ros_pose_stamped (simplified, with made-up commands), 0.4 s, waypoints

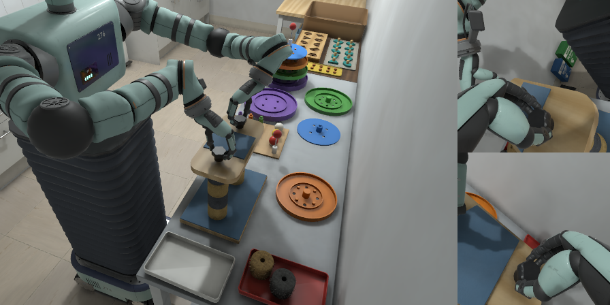R 481 -100 267, 0 0 -100, 98 -20 -1, 29, tips 13 19 104, 18 60 105, 3 61 105. L 487 49 268, 0 -1 -100, 49 87 -1, 29, tips 13 -19 104, 18 -60 105, 4 -61 105. Base. Camera 672 -655 787, -21 71 -67, 95 32 4
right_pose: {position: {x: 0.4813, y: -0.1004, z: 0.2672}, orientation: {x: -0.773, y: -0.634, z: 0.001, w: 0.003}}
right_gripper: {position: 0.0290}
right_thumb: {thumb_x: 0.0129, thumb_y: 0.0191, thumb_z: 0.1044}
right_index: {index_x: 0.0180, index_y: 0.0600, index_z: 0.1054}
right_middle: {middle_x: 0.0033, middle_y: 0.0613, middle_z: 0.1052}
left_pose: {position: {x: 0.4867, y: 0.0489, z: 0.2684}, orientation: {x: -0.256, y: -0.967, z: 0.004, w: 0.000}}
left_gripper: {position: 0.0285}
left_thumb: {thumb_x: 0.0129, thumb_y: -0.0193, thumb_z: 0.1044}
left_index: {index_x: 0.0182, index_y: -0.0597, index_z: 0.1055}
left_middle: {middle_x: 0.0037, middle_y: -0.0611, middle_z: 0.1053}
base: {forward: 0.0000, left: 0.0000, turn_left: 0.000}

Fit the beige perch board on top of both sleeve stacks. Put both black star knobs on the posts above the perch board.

right_pose: {position: {x: 0.4818, y: -0.1009, z: 0.2660}, orientation: {x: -0.894, y: -0.449, z: 0.003, w: -0.002}}
right_gripper: {position: 0.0330}
right_thumb: {thumb_x: 0.0126, thumb_y: 0.0162, thumb_z: 0.1044}
right_index: {index_x: 0.0180, index_y: 0.0614, index_z: 0.1054}
right_middle: {middle_x: 0.0033, middle_y: 0.0633, middle_z: 0.1050}
left_pose: {position: {x: 0.4897, y: 0.0502, z: 0.2666}, orientation: {x: -0.455, y: -0.890, z: 0.000, w: -0.001}}
left_gripper: {position: 0.0329}
left_thumb: {thumb_x: 0.0129, thumb_y: -0.0164, thumb_z: 0.1045}
left_index: {index_x: 0.0178, index_y: -0.0620, index_z: 0.1056}
left_middle: {middle_x: 0.0033, middle_y: -0.0641, middle_z: 0.1058}
base: {forward: -0.0001, left: 0.0000, turn_left: 0.000}
